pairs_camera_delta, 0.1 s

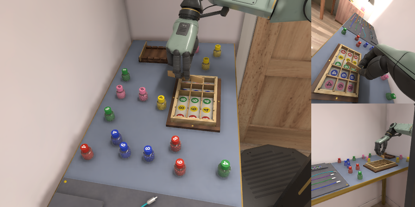R 96 -101 766, 4 75 66, -45 60 -66, 0, tips 19 47 148, 31 64 150, 8 65 150, -13 51 67. Base. Camera 574, -8 -70 -71

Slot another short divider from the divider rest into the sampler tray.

position x=+20 y=+33 z=-26 rotation rx=-1.3 ry=-7.4 rz=-7.3 thumb thumb_x=+2 thumb_y=+18 thumb_z=-7 index index_x=-3 index_y=-10 index_z=-4 middle middle_x=+0 middle_y=-10 middle_z=-5 ring ring_x=+0 ring_y=+0 ring_z=+0 | base forward=+0 left=+0 turn_left=+0.0
